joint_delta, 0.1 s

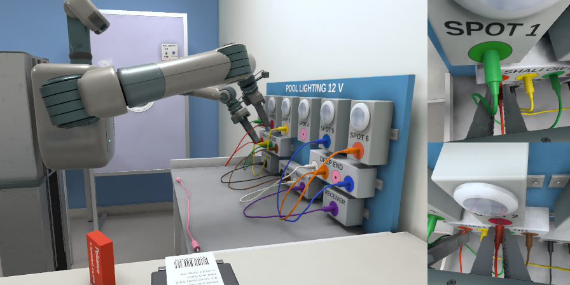R joints 104 -6 -96 68 -101 67 -97, 749 207 242, 51 22 -83, -1 -97 -26, 13. L joints 104 55 -110 96 -94 48 -132, 750 328 146, 50 -23 -83, -1 -97 26, 14. Torso joints 645. Base. Camera 259 -982 388, 21 96 -18, 98 -21 0

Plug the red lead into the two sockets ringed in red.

R496491487478474483504487 L487489502482468472518486 B500500500
